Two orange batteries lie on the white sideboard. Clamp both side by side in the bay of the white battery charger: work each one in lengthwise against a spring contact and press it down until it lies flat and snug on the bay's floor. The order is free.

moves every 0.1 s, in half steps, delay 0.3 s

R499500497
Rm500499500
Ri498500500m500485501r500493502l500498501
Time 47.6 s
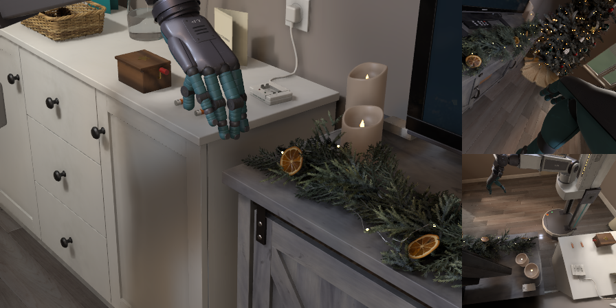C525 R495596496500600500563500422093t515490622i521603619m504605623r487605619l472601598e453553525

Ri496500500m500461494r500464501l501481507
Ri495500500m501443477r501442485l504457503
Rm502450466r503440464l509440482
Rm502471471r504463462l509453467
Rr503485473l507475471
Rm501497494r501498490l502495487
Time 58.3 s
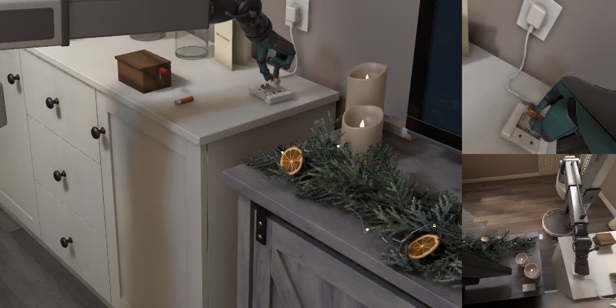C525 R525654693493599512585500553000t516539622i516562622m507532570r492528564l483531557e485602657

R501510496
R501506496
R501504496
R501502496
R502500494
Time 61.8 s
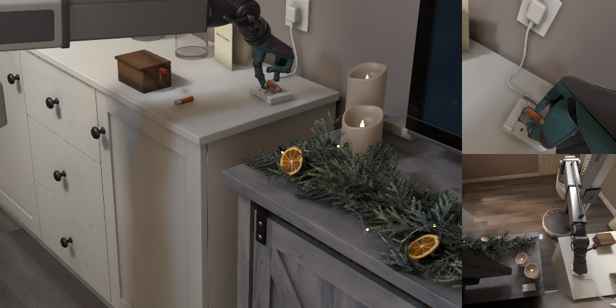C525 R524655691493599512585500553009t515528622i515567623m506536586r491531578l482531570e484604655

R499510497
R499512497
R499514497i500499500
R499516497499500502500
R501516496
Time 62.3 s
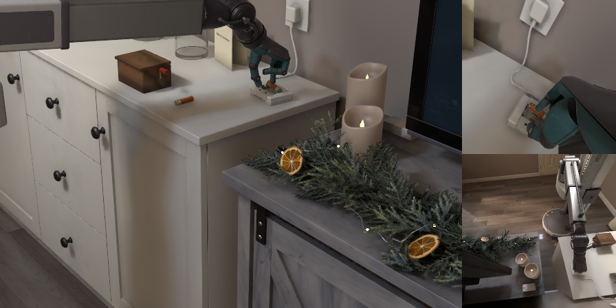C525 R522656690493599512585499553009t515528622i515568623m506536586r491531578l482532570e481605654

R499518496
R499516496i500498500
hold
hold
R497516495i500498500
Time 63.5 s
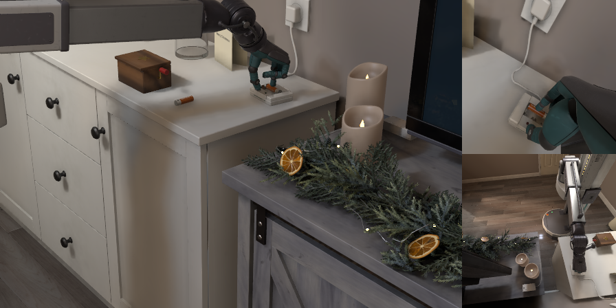C525 R522658690493599512585499553015t515524622i515570623m506536586r491531578l482532570e481607654

R405480482492494499500i500502500
R401490482492494499500
R401500482492492499500
R401506480494492500500
R403516481492494499500
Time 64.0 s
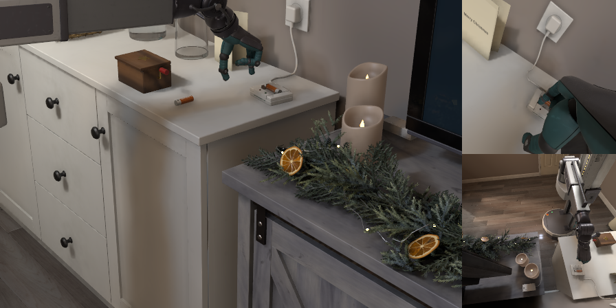C525 R503650687494600506583502556034t515511622i515585623m506536586r491531578l482532570e466599652

R405526482492494499500
R423534485494494500500
R451536490496494501500
R477528494
R492514498497498501500
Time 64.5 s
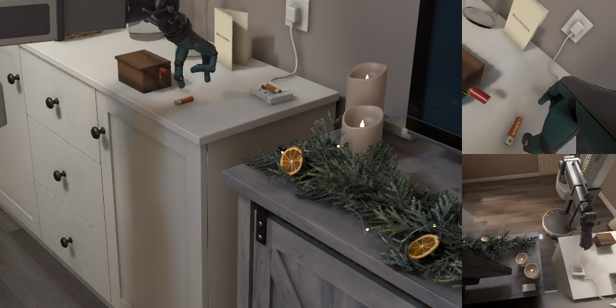C525 R477654682495600499579505561034t515511622i515584623m506536586r491531578l482532570e441600649

hold
R501496498
hold
R499504496
R499514496
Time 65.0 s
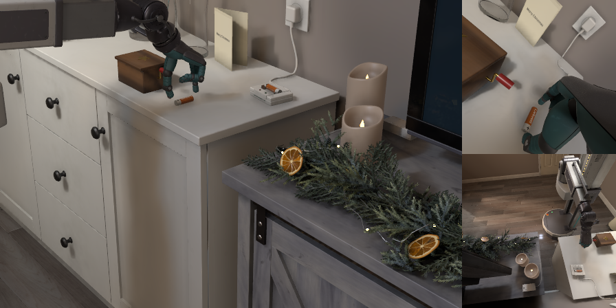C525 R473659682495600496578506562034t515511622i515584623m506536586r491531578l482532570e435605648

R501518496
R501516498
R499510497
R499504497
R501502498
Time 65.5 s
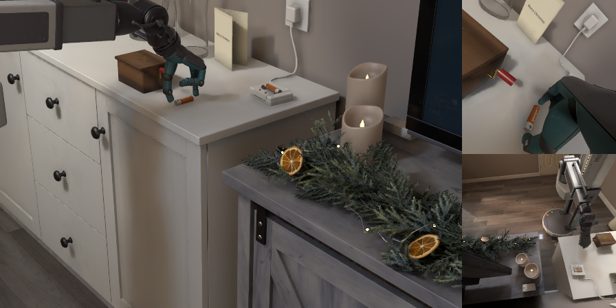C525 R473662681495600496578507562034t515511622i515584623m506536586r491531578l482532570e435606648

R501500498
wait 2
Rt500503500i500492500
Rt500505500i500491500
Ri500491500
Ri500494500
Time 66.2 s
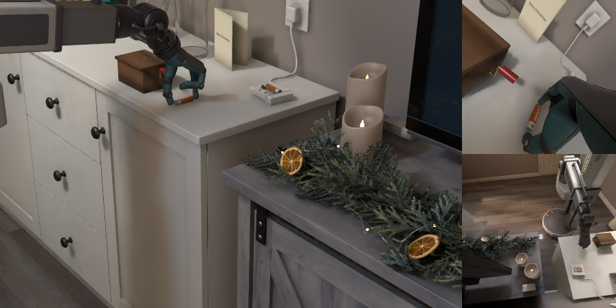C525 R473664681495600496578507562034t515511622i515584623m506536586r491531578l482532570e435608648

Rt500499500i500497500
Rt500505499i500493500m500499498r500499498l501500499
Rt501511498i501489499m500498496r500499496l502499496
Rt501512498i501489499m500498496
Rt501513498i501487499m500498496r500499496l502499496
Rm500498496r500499496l502500496
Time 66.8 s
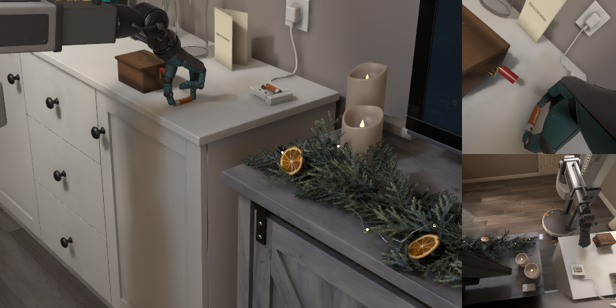C525 R473664681495600496578507562028t515513622i515576623m506536586r491531578l482532570e435608648

Rm500499496r500499496l501500496
Rm500499496r500499496l501499496
Rm500499496r500499496l500499496
R499494497m500499496r500499496
R499486496m500499496r500499496
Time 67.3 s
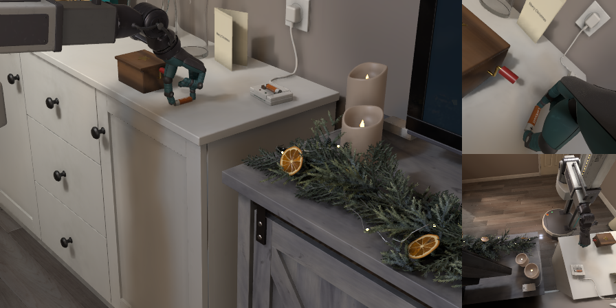C525 R473663681495600496578506562024t515515622i515575623m507533579r492530572l484531563e435608648

R507474498499490497500t500512498m500499496r500500496l500501499
R516464501496474492500
R532458506494460487500m500500497r500500497l500501499
R548462509495452484500
R560468511495448482500m500501498r500500497
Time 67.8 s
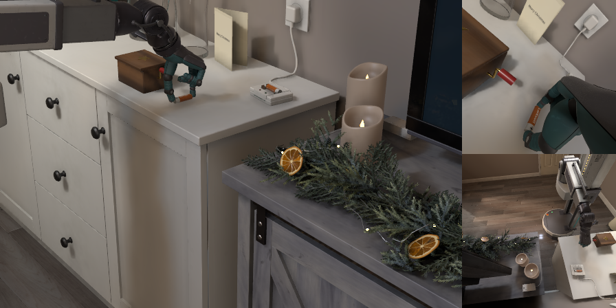C525 R473661681496600496576506564024t515515622i515575623m507532573r492528567l483530558e436606648

R565474508495446482500
R566480509498446480500
R566484509500446479500
R566488509502448480500
R567490507504448480500
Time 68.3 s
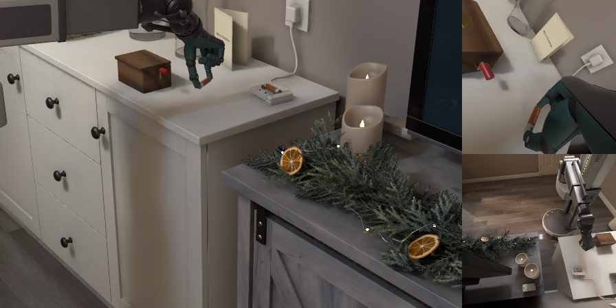C525 R486652684513599492543502590024t515515622i515575623m507532570r492529564l483531557e450599648

R569494508506446481500
R570498506508446482500
R570504506510448482500
R570510506509448484500
R559516505509454486500
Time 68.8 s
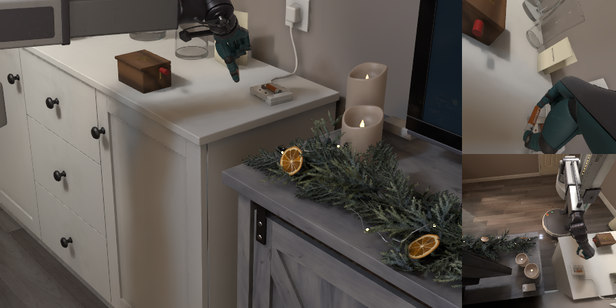C525 R505649687532595505494496600024t515515622i515575623m507532570r492529564l483531557e472600646

R539520502509466490500
R520516498506480494500
R505506497503492497500
R499500497
hold
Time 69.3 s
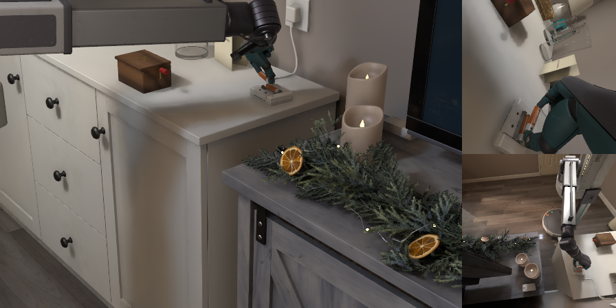C525 R521652690536589528453492588024t515515622i515575623m507532570r492529564l483531557e495606644

hold
R501504498
R501510498499498502500
R501512496
R501510496500500500500
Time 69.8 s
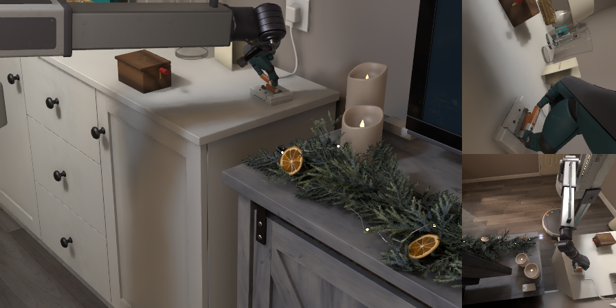C525 R522654690537588530450491586024t515515622i515575623m507532570r492529564l483531557e497607643

R499508496
R499504496
R501502496
R501500496
R502500494
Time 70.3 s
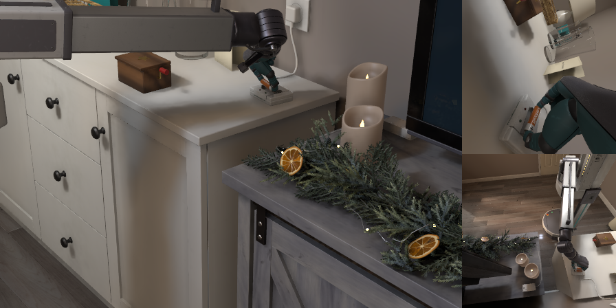C525 R522657690536588530449491586024t515515622i515575623m507532570r492529564l483531557e498610643

R502498492
R502500494
R502500494
R502502494
hold
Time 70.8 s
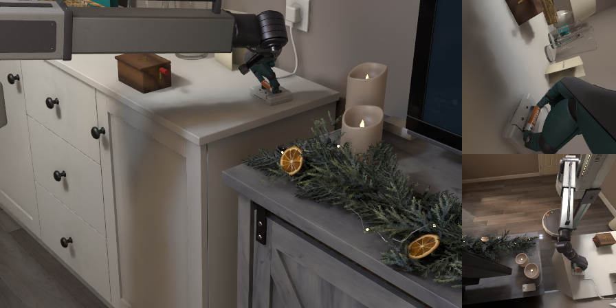C525 R523657689536588530449491586024t515515622i515575623m507532570r492529564l483531557e498611642

R501500496
hold
hold
hold
Rt501506499i501493499r500500499
Rt501500500i500501500r500500499
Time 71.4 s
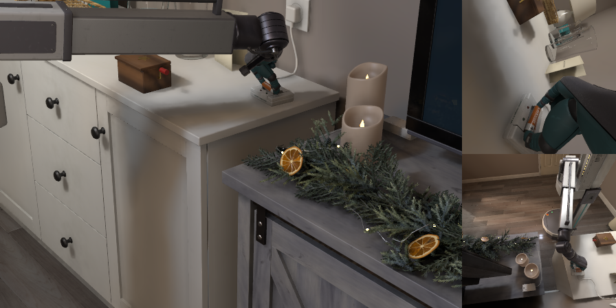C525 R523658689536588530449491586024t515515622i515575623m507532570r492529564l483531557e499611642

Rt500499500r499500500
Rr499500500
Rt500499500i501500500r500500499
Rt500498500i500501500r501500500
Rt500494500i500505500m500500501l500500501
Rt501491500i500509500m500501508r499501505l500500502
Rt501491500i500506500m500502509r499501506l500500509
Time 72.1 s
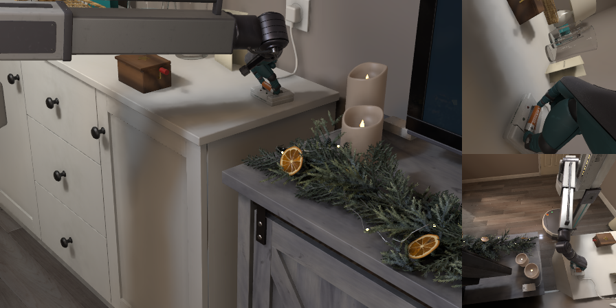C525 R523658689536588530449491586026t515514622i515577623m507533570r492528565l483531557e499611642

Rm500502509l500501510
R501496498m500503508r500502508l500500505
R501488498m499502507r500502506l500501502
R501484496t501502500i500499500m499501506r500501503l500501502
R502488494t500504500m500501502r500501502l500501505
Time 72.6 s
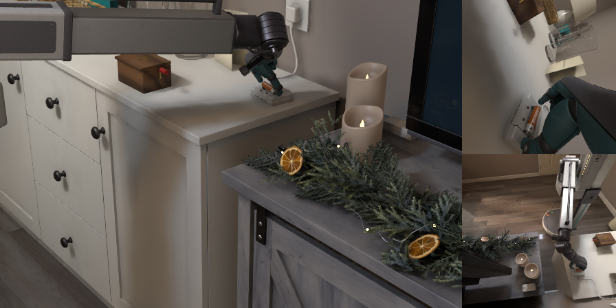C525 R523658689536588530449491586040t514505622i515585623m507534578r492529571l482531564e498611642

R507492485t500505500m500501502l500501505
R515492473t500504500
R521494467t500504500m500500501
R521502467
R515508473
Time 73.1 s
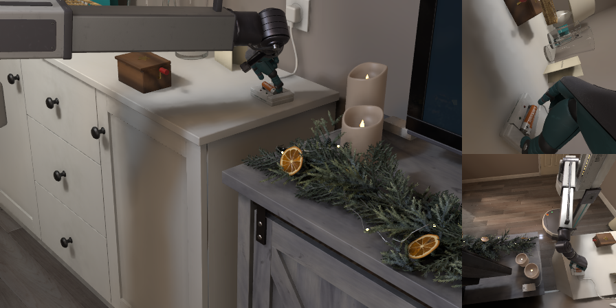C525 R524656688536588530449491586039t515507622i515584623m506536586r492532577l482532569e499609641

R509510486
R502510494
R501512498
R501514498
R501514498
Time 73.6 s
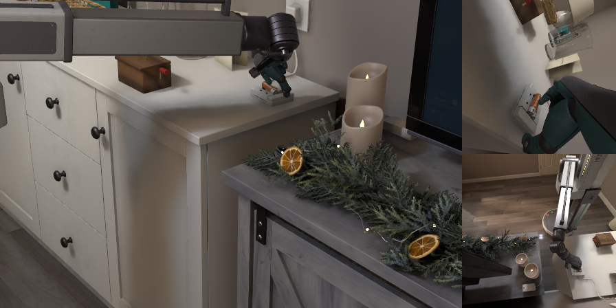C525 R528657681536588530449491586035t515510622i515584623m506536587r492532578l482532570e503610635

R499514497
R499514497
R501514498
R500514500i503497501
hold
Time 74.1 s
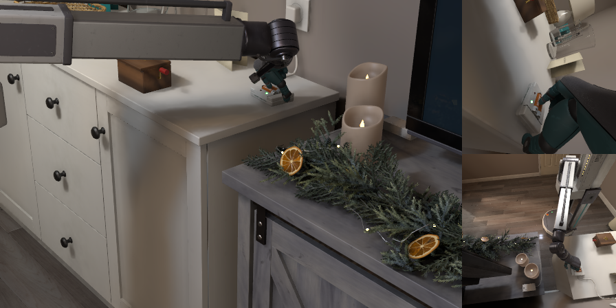C525 R528659681536588531449491586036t515510622i514586622m506536587r492532578l482532570e503613635

Ri504496501
Ri505495501
R500504500t500495500i505501500
R500492500t500491500i506505500
R496472499494504498500t500489500i506509499
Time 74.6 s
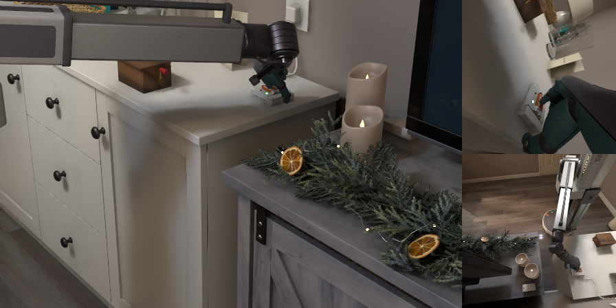C525 R528660681536588532449489586036t515511622i513587622m506536587r492532578l482532570e504614635

R490446499496514499500t500489500i504513497
R481422494499524497500t500492500i499509498
R472412489501530498500i497504499
R469418486500528500500i497500500
R472438489500520500500i498499500
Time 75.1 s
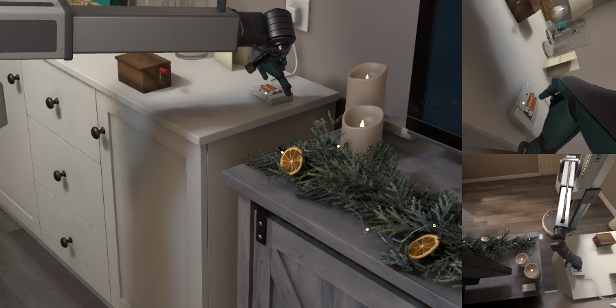C525 R527652681538588528455491589054t515498622i519598621m506536587r492532578l482532570e501608635

R482464492500512500500
hold
hold
hold
hold
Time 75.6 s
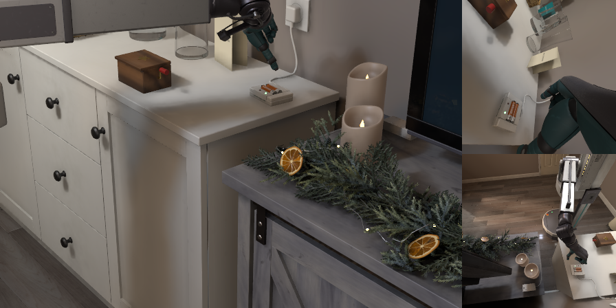C525 R521636678543588520473492596058t515495622i516599620m506536587r492532578l482532570e487593634

R499498497
hold
R499500497
R499500497
hold
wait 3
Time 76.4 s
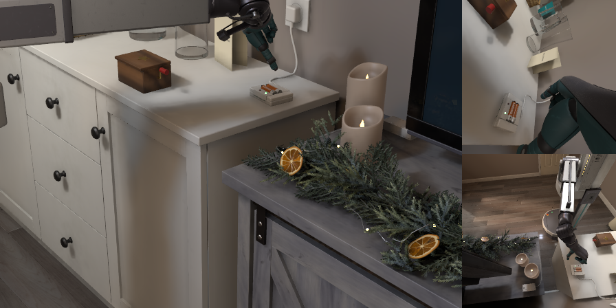C525 R521637679543588520473492596058t515495622i516599620m506536587r492532578l482532570e486592634

hold
hold
hold
hold
hold
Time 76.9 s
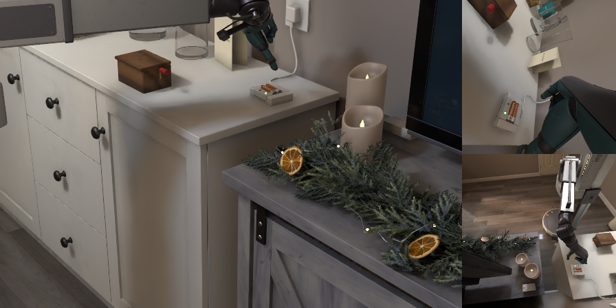C525 R521637679543588520473492596058t515495622i516599620m506536587r492532578l482532570e486592634

hold
